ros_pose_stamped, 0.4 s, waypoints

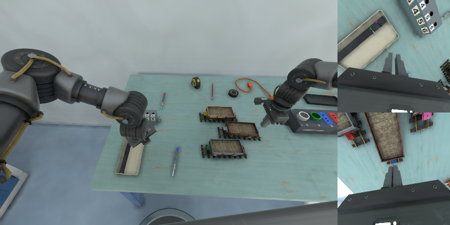R 479 -504 920, 0 -1 -100, 98 -19 0, 1. L 474 61 904, 35 -6 -94, 46 -86 22, 9. Base. Head -6 50. Camera 127 -8 1485, 64 -7 -76, -11 -99 0
right_pose: {position: {x: 0.4786, y: -0.5038, z: 0.9198}, orientation: {x: 0.772, y: 0.636, z: -0.005, w: 0.004}}
right_gripper: {position: 0.0014}
left_pose: {position: {x: 0.4743, y: 0.0607, z: 0.9036}, orientation: {x: 0.951, y: 0.253, z: 0.163, w: 0.073}}
left_gripper: {position: 0.0093}
base: {forward: 0.0000, left: 0.0000, turn_left: 0.000}
head: {pan: -0.109, tilt: 0.870}

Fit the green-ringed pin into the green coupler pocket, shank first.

right_pose: {position: {x: 0.4786, y: -0.5041, z: 0.9198}, orientation: {x: 0.772, y: 0.635, z: -0.005, w: 0.004}}
right_gripper: {position: 0.0041}
left_pose: {position: {x: 0.4837, y: 0.0928, z: 0.8876}, orientation: {x: 0.881, y: 0.452, z: 0.140, w: -0.030}}
left_gripper: {position: 0.0097}
